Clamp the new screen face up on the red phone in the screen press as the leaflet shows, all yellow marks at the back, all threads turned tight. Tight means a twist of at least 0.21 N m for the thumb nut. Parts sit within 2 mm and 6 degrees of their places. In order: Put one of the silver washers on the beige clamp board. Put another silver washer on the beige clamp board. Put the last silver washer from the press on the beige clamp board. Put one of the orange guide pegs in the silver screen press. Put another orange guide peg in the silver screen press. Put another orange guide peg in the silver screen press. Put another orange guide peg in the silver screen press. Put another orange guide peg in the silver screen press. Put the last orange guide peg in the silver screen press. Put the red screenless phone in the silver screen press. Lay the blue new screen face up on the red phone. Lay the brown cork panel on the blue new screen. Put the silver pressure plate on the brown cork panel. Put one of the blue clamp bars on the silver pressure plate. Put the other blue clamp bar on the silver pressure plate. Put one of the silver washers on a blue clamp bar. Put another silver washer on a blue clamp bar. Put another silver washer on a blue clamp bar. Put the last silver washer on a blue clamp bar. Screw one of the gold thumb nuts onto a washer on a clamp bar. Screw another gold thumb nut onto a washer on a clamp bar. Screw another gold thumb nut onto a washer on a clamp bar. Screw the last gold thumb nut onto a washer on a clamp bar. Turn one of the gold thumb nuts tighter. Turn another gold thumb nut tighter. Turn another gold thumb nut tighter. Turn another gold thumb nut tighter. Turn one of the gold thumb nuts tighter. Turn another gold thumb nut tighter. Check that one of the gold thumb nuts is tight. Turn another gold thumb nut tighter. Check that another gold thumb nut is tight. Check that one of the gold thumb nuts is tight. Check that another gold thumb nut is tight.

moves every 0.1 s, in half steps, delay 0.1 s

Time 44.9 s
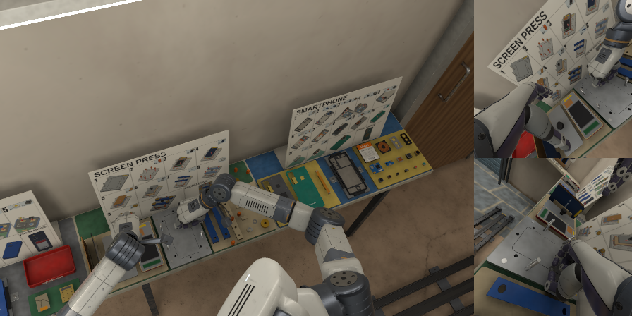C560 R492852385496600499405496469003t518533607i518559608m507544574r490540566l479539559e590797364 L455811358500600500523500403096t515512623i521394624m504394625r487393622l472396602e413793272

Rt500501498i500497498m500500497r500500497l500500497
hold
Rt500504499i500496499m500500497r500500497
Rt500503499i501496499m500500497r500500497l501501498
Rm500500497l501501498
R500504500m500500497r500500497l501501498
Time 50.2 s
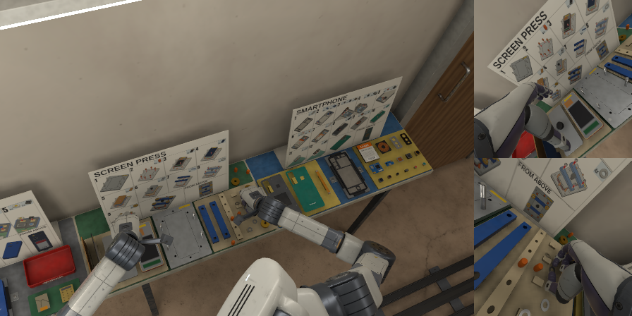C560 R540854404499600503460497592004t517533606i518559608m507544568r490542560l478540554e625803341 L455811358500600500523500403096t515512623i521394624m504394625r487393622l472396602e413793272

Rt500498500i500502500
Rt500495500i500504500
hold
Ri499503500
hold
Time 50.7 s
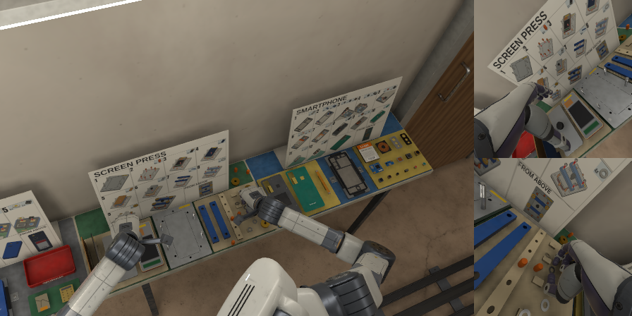C560 R540854404499600503460497592011t518528606i518564608m507544568r490542560l478540554e625803341 L455811358500600500523500403096t515512623i521394624m504394625r487393622l472396602e413793272

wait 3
R500486500
R500472500
R502462502t500501500i500501500m500500502r500500502l500500502
R500466500m500500504
R500478500m500500505l500500503
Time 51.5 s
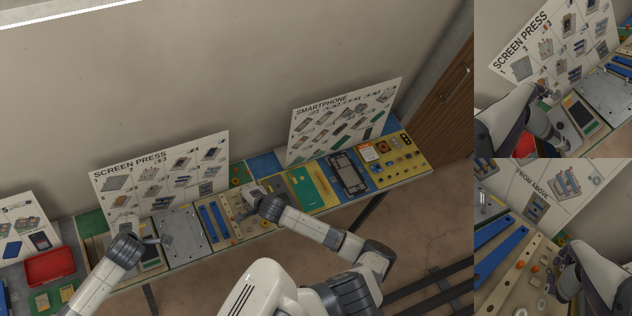C560 R540849404499600503460497592010t518529606i518564608m507544569r490542561l478540555e626801342 L455811358500600500523500403096t515512623i521394624m504394625r487393622l472396602e413793272

Rr499500502
hold
Rm500500501r500500502l500500501
Rr500500502
Rt500499501i500501502
Rt500493509i498509511l501500501
Rt501482517i497524517r500499501
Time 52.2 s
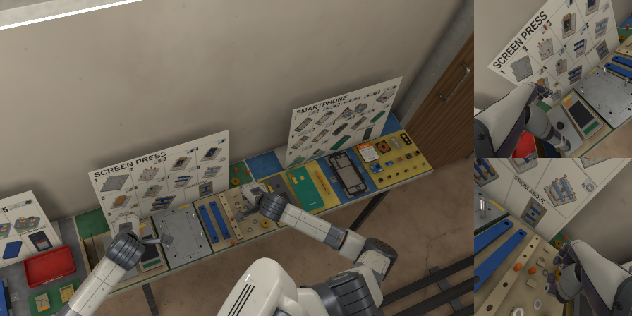C560 R540847404499600503460497592011t518529607i517566610m507544574r490542565l478540558e626801343 L455811358500600500523500403096t515512623i521394624m504394625r487393622l472396602e413793272

Rt500470516i498532513l501499501
Rt500470508i500526504
Rt498478500i501516498r500499501
Rt497488498
Ri500503499
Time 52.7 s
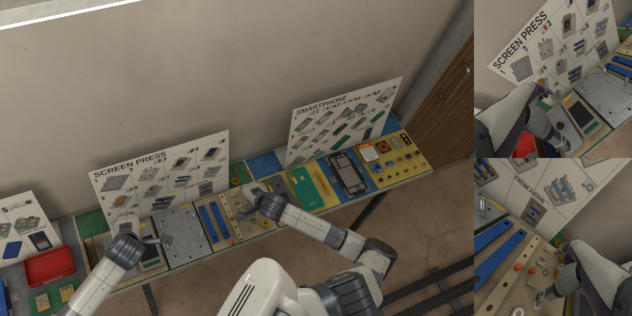C560 R540847404499600503460497592068t517491624i515604624m507544574r490540566l479539560e626801343 L455811358500600500523500403096t515512623i521394624m504394625r487393622l472396602e413793272

hold
R500498500t500512501i500489501
R498498498503496496500i500488502
R495496493505490495500t500514501i500487501
R492494489508484491500t500512500i500487500
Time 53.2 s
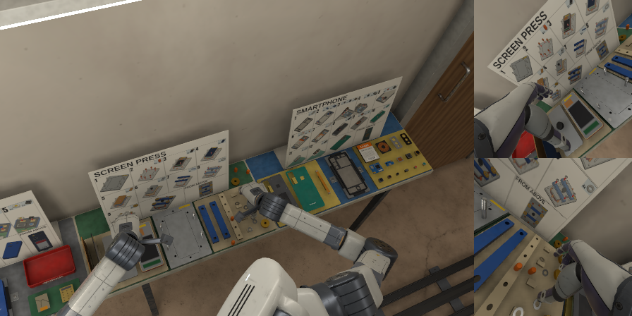C560 R540847403501600505458496591053t515501624i515593626m507544574r490540566l479539560e626801343 L455811358500600500523500403096t515512623i521394624m504394625r487393622l472396602e413793272

R490492488510480489500t500512500i500489500
R486490486510478487500t500512500i500489500
R486490486510478487500t500511500i500488500
R486490486510476485500t500510500i500488500
R488492484510476485500t500509500i500489500
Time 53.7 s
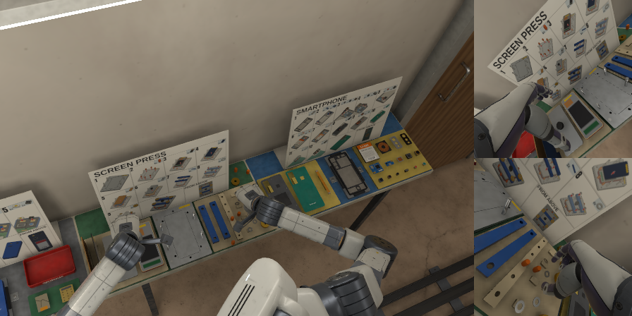C560 R537844400509599514442494581025t515518625i515573626m507544574r490540566l479539560e626799345 L455811358500600500523500403096t515512623i521394624m504394625r487393622l472396602e413793272

R488492484510476485500t500508500i500494500
R488490484512478488500t500502499i500494499r500500499
R488492486510480489500t501514496i502484495m500500498r500500497l500500498
R490494488508482489500t500503499i500496499m499500500r500500499l500501500
R491494491508484491500t500510498i501492498m500500499r500500499l500500499
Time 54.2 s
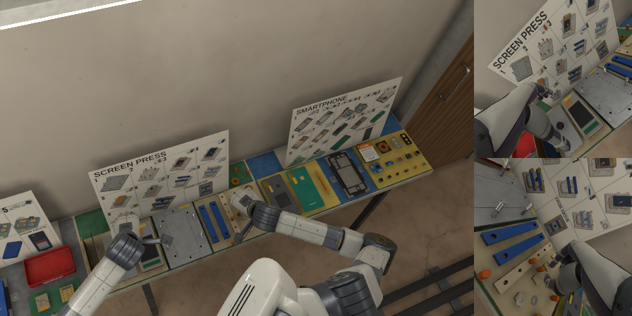C560 R535842397516596524428494569004t516532622i516558623m506544573r490540564l479539558e625798346 L455811358500600500523500403096t515512623i521394624m504394625r487393622l472396602e413793272

R493494491507486493500t499495502i498509503m500500502r500500502l500500501
R495496493505490495500i499508502
R497498495503492494500r500500501
R497498495503494496500
R497498495503494496500
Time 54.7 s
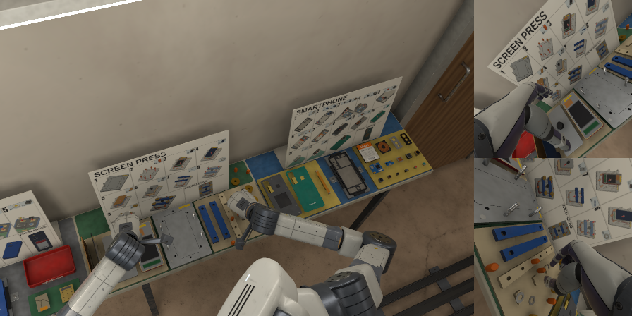C560 R534841396518594530422495562013t515527624i515566625m507544575r490540566l478539559e625798347 L455811358500600500523500403096t515512623i521394624m504394625r487393622l472396602e413793272

hold
R498498498502496498500
hold
R498500498500498498500
R498500498500498498500
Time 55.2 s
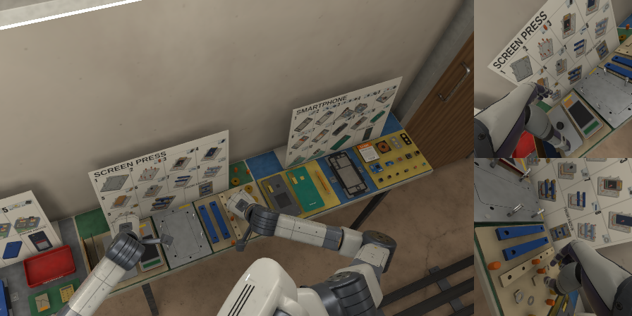C560 R534841395519593532420496560014t515527624i515567625m507544575r490540566l478539559e625798347 L455811358500600500523500403096t515512623i521394624m504394625r487393622l472396602e413793272

hold
hold
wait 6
R500512500500498500500
R500526500
R500530500
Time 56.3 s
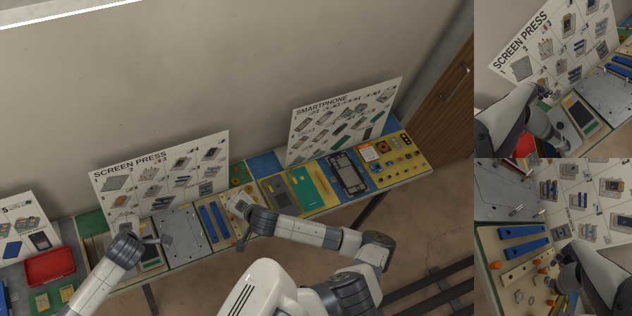C560 R533843395519593533419496559014t515527624i515567625m507544575r490540566l478539559e625798347 L455811358500600500523500403096t515512623i521394624m504394625r487393622l472396602e413793272

R500522500
R500512500
R500508500
hold
hold
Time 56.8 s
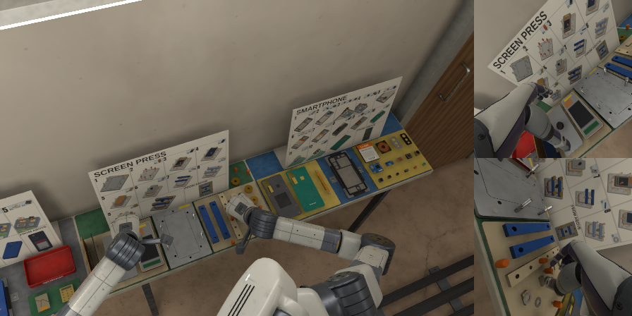C560 R533846395519593532419496559014t515527624i515567625m507544575r490540566l478539559e625799346 L455811358500600500523500403096t515512623i521394624m504394625r487393622l472396602e413793272

hold
Rt500506500i500495500
hold
Ri500495500
Rt500504500i500495500
Rt500504500i500495500
Rt500504500i501494500
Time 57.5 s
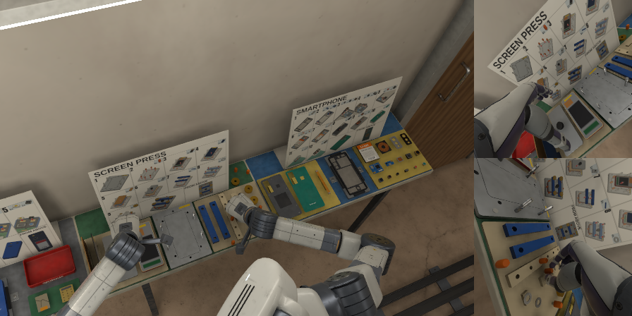C560 R533846395519593532419496559003t515534624i516560626m507544575r490540566l478539559e625799346 L455811358500600500523500403096t515512623i521394624m504394625r487393622l472396602e413793272

Rt500501500i500498500
Rt501505498i501494498m500500499r500500499
Rt501509497i502490496m500500497r500500497l501500497
Rt501512496i502489496
Rm500500497r500500497
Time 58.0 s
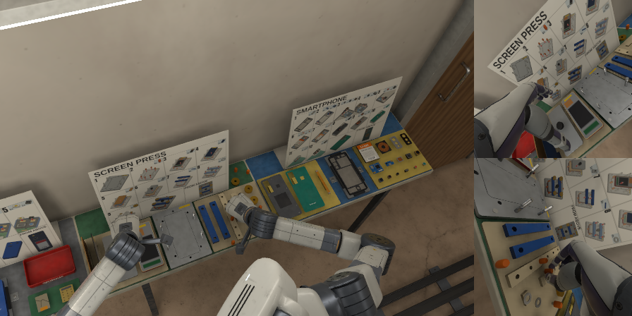C560 R533846395519593532419496559001t515535624i516557625m507544573r490540564l479539558e625799346 L455811358500600500523500403096t515512623i521394624m504394625r487393622l472396602e413793272

Rt501512496i501489496m500500497r500500497l501501498
Rm500500497l501501498
Ri502489496m500500497r500500497l500500498
Rm500500497l500500498
R500498500m500500497r500501497l500500498
R500486500
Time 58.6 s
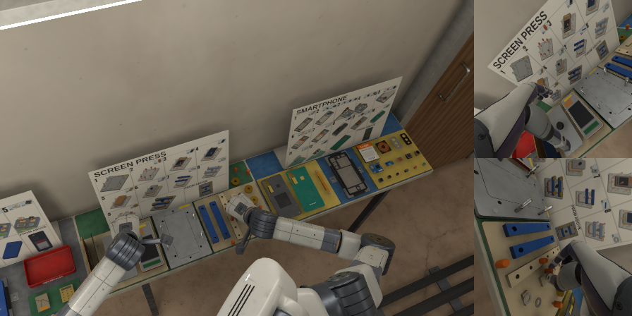C560 R533846395519593532419496559000t515535624i516557625m507544567r490540559l479540554e625799346 L455811358500600500523500403096t515512623i521394624m504394625r487393622l472396602e413793272

R494474499500498500500m500500497r500501498l500501498
R470466497500492500500
R440466492500482498500e460502532
R411466488500474498500m500501498r499501499l500501499e441506541
R397462487500470500500
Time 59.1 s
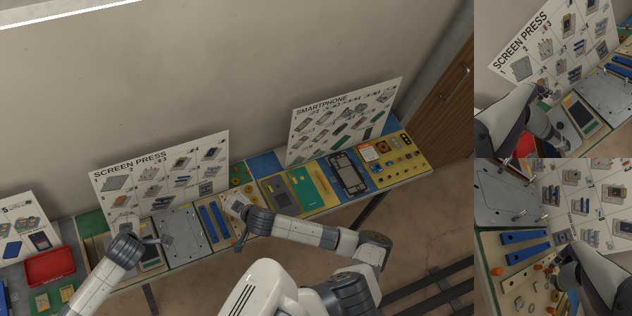C560 R526840394517593534415496552000t515535624i516557625m507544564r490541557l478541552e619799351 L456811358500600500523500403096t515512623i521394624m504394625r487393622l472396602e413793272

R389458486500468500500
R388456488500466500500t502511497r500502499
R391458486500466500500
R390458488500466502500
R391458486500468500500
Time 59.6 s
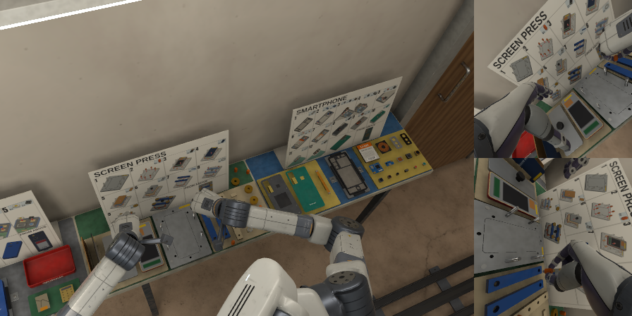C560 R500830391507592537404497528001t515535624i516557625m507545563r490543556l478542551e598799361 L455811358500600500523500403096t515512623i521394624m504394625r487393622l472396602e413793272

R390460488500468500500
R389466486500464500500
R395482487498464502500
R424528492500476502500
R458576495
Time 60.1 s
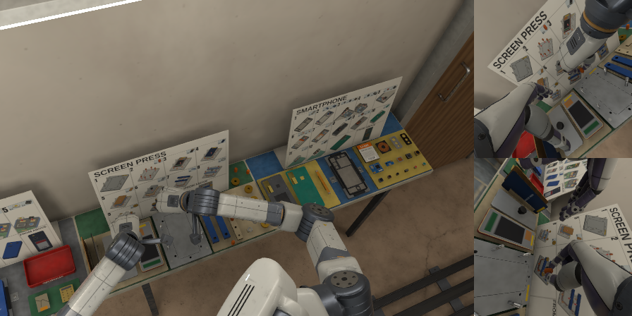C560 R473823388497593537400497500001t515535624i516557625m507545563r490543556l478542551e578795366 L455811358500600500523500403096t515512623i521394624m504394625r487393622l472396602e413793272

R486596498500498500500
R498588498
R502560500
R502538500
R500520500
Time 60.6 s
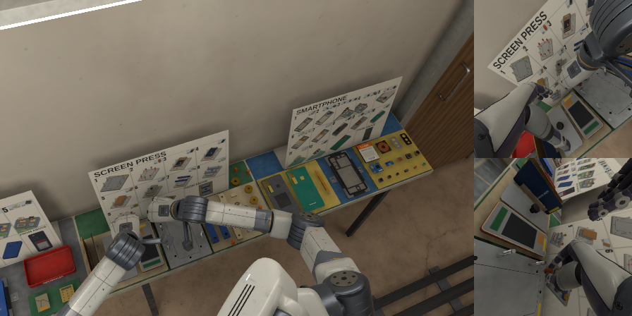C560 R470841387496593537400497498001t515535624i516557625m507545563r490543556l478542551e577800361 L456811358500600500523500403096t515512623i521394624m504394625r487393622l472396602e413793272

R500512500
hold
R500502500
hold
hold
hold
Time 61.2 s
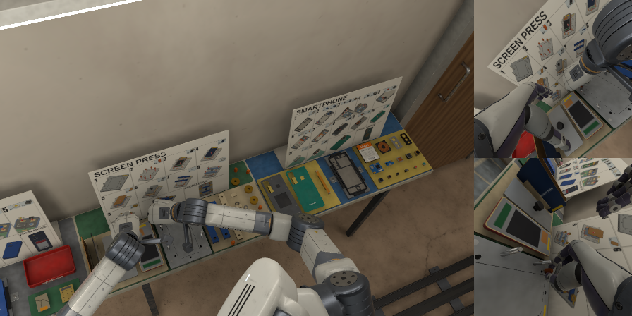C560 R470844387496593537400497498001t515535624i516557625m507545563r490543556l478542551e577801361 L455811358500600500523500403096t515512623i521394624m504394625r487393622l472396602e413793272

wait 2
R500504500
R500508500
R500510500
R500508500
hold
R500502500
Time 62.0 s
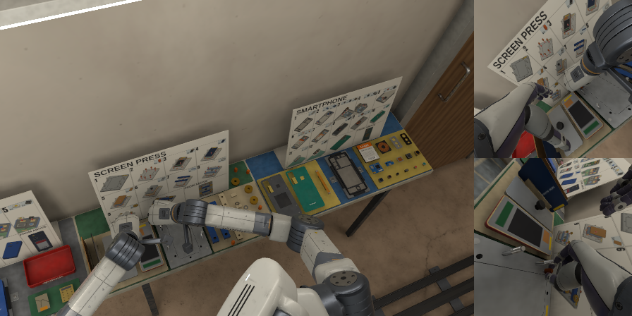C560 R470845387496593537400497498001t515535624i516557625m507545563r490543556l478542551e577801360 L455811358500600500523500403096t515512623i521394624m504394625r487393622l472396602e413793272

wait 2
R500502500
hold
R500506500
R500510500
R500510500
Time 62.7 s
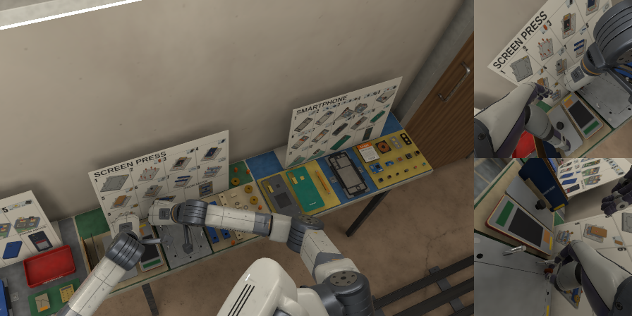C560 R470846387496593537400497498001t515535624i516557625m507545563r490543556l478542551e577802360 L455811358500600500523500403096t515512623i521394624m504394625r487393622l472396602e413793272

R500506500
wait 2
Rt501507498i501494498
Rt500501500i500499500
Rt500498500i500502500
Rt500496500i499504500
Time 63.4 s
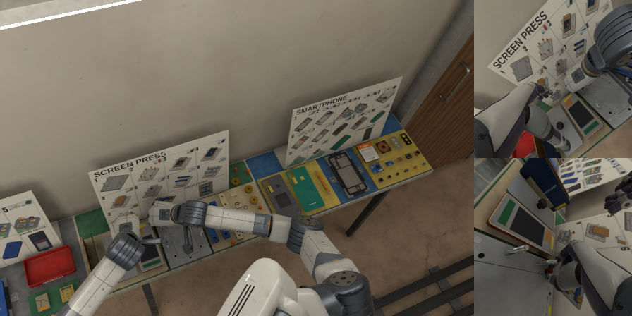C560 R470847387496593537400497498003t515534625i516558626m507545563r490543556l478542551e577802360 L455811358500600500523500403096t515512623i521394624m504394625r487393622l472396602e413793272

Rt500495500i499506500m500500502r500499502l500499501
Rm500498504r500498504l500498504
Rt500498500m500498508r500497505l501497504
Rm500499504r500499506l501499505
Rm500500502
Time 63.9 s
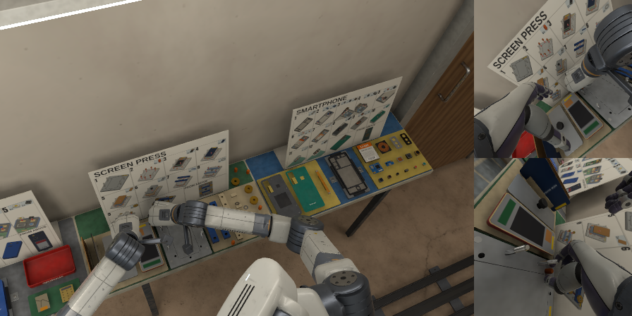C560 R470847387496593537400497498010t515529624i515564626m507543569r490540561l478539555e577802360 L455811358500600500523500403096t515512623i521394624m504394625r487393622l472396602e413793272

Rm499500502r500501503l500500503
Rr500500502
Rr500500502l500500502
Rm500500502
Rt500498500i500502500m500500502r500499501
R500490500m500500502r500499501
R500476500t500498500m500500502
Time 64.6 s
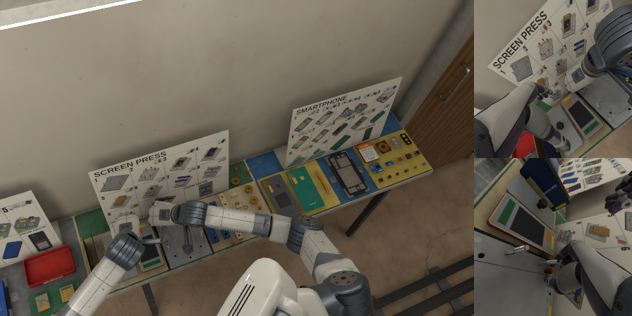C560 R470847387496593537400497497012t515528624i515566626m506543573r490540566l478539559e577802360 L455811358500600500523500403096t515512623i521394624m504394625r487393622l472396602e413793272

R502454502m500501502e505482517
R510440502e513478522
R542444501506498501500e544482517
R579462501510498502500e582490507
R605484503514498500500
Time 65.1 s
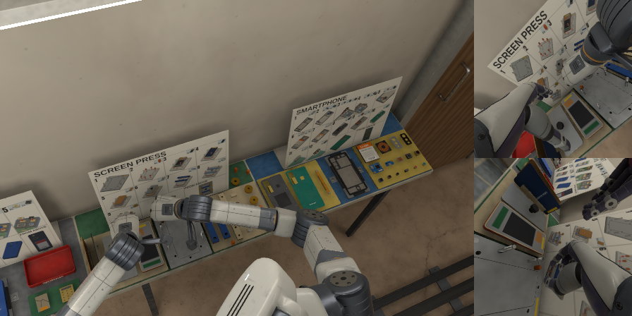C560 R477835388495591540400496497013t515527624i515567626m506544574r490540566l478539559e585798363 L455811358500600500523500403096t515512623i521394624m504394625r487393622l472396602e413793272

R613494502516498501500
R615502502516498501500
R611502502516498501500
R613504504514498500500
R613504502514498500500
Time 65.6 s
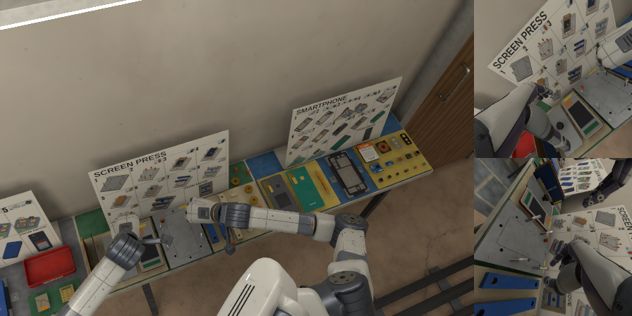C560 R504834389493585552400496494013t515527624i515567626m506544574r490540566l478539559e613795359 L455811358500600500523500403096t515512623i521394624m504394625r487393622l472396602e413793272

R615504504516498501500
R609504501516498501500
R587516502512498500500
R557526501506498499500
R528530502
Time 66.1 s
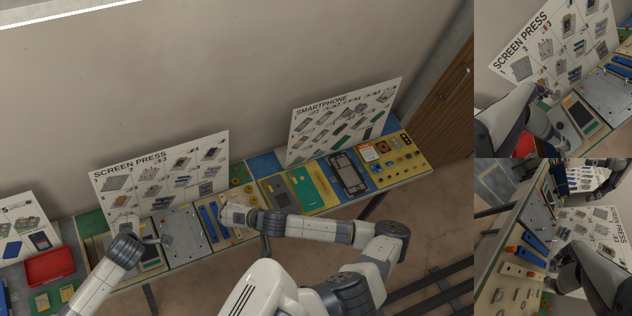C560 R527837390492579561400496492013t515527624i515567626m506544574r490540566l478539559e634787350 L456811358500600500523500403096t515512623i521394624m504394625r487393622l472396602e413793272

R512526502502500498500
R500518500
R498510500
R500504500
hold
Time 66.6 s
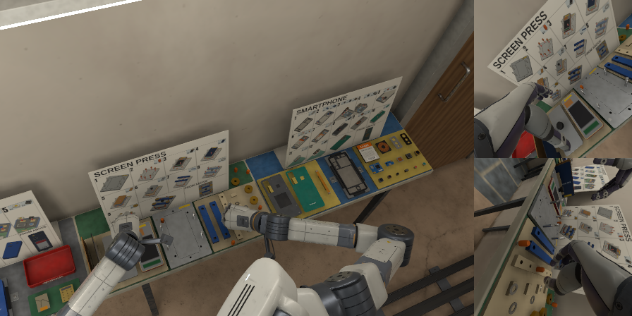C560 R528841390492578562400496492013t515527624i515567626m506544574r490540566l478539559e635787349 L455811358500600500523500403096t515512623i521394624m504394625r487393622l472396602e413793272

R500502500
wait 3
R500512500
R500524498
R500526498498500500500
R500520498
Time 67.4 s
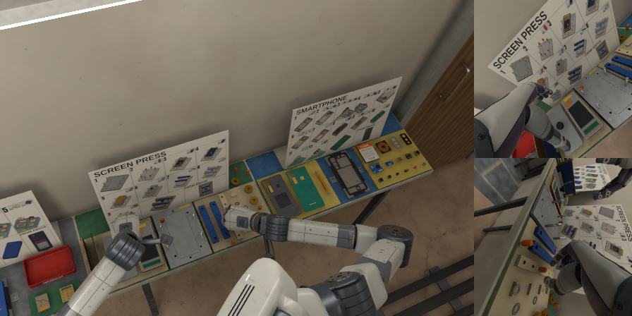C560 R528844390492579561400496492013t515527624i515567626m506544574r490540566l478539559e634789348 L455811358500600500523500403096t515512623i521394624m504394625r487393622l472396602e413793272

R500512500
R500508500
hold
hold
hold
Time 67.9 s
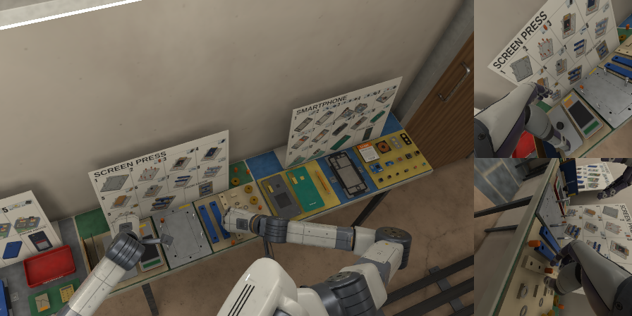C560 R528846390492579561400497492013t515527624i515567626m506544574r490540566l478539559e634790347 L455811358500600500523500403096t515512623i521394624m504394625r487393622l472396602e413793272

R500500500t500506500i500493500
hold
Ri501493500
Rt500505500i501493500
Rt500504500i501493500
Rt500505500i500497499
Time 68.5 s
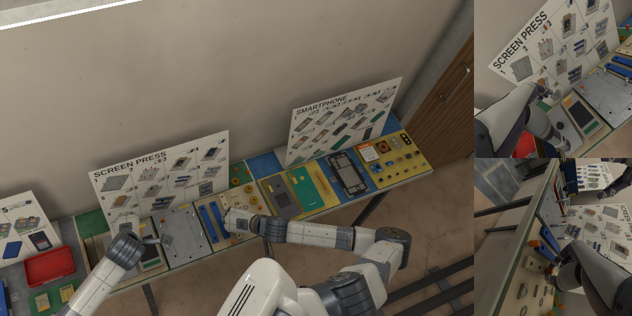C560 R528846390492579561400496492002t515534625i516558627m506544575r490540566l478539559e634790347 L455811358500600500523500403096t515512623i521394624m504394625r487393622l472396602e413793272

Rt500504499i501493498m500500499
Rt501508497i502489496m500500497r500500498l501500498
Rt502512496i503486495r500500497
Rm500500497r500500497l501501497
Rt501511496m500500497r500500497
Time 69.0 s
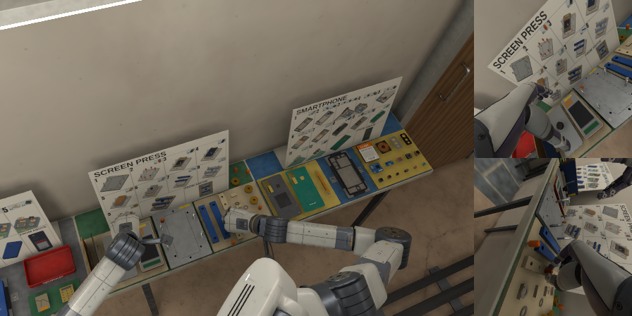C560 R528846390492579561400496492001t515534625i517556626m506544571r490540563l479540557e634790347 L455811358500600500523500403096t515512623i521394624m504394625r487393622l472396602e413793272

Ri501487495m500500497r500500497l501500498
Rm500500497r500500497l500500498
hold
Rm500500497r500501497l500500498
R502498500
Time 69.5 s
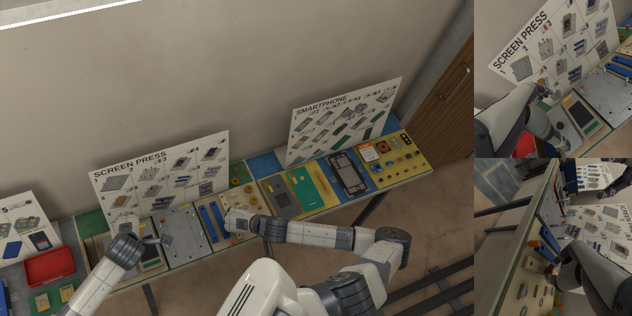C560 R528846390492579561400496492001t515534624i516556626m506544567r490540560l479540554e634790347 L455811358500600500523500403096t515512623i521394624m504394625r487393622l472396602e413793272

R502486500i502488496m500500497r500501497l500501498
R496474499
R471470503500494500500m500501497r500501498l500501498
R442472507500488500500
R413474512500482500500
